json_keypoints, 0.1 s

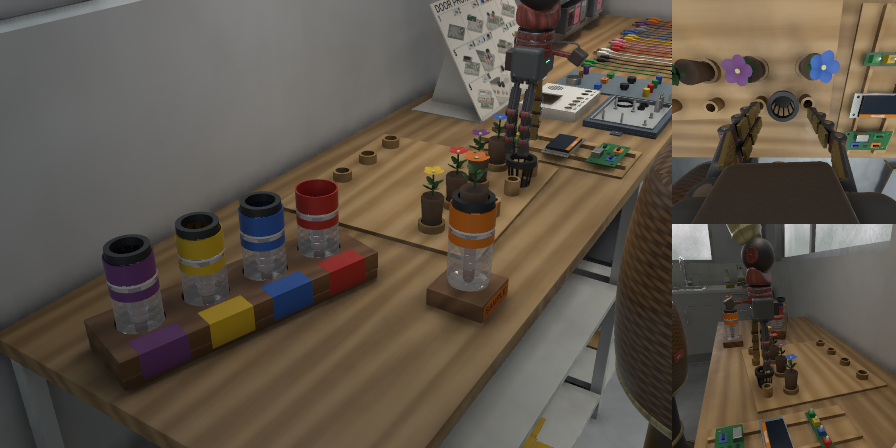R 535 -109 103, 0 0 -100, 37 -93 0, 76. Base. Camera -304 927 614, 72 -51 -47, -59 -81 -3
{"arm": {"points": [534.9, -109.0, 222.7, 517.8, -64.2, 102.7, 553.0, -153.3, 102.7]}, "base": [0.0, 0.0, 0.000]}

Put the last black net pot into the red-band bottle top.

{"arm": {"points": [535.7, -109.0, 215.3, 518.5, -64.0, 95.4, 553.7, -153.2, 95.2]}, "base": [-0.1, 0.1, 0.000]}
